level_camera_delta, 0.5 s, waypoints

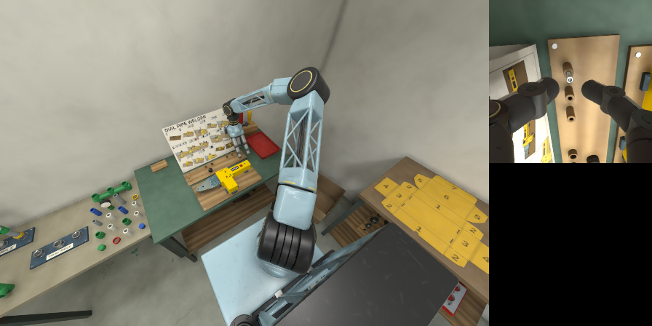R -57 802 814, 4 100 -9, 45 -10 -89, 23, tips 0 -24 176, 30 125 157, 0 22 178, -30 124 157. Base. Camera 875, 0 77 63, 100 0 0

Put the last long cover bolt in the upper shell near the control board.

R501518500499501500495t500503499i500499500m500495499r500499501
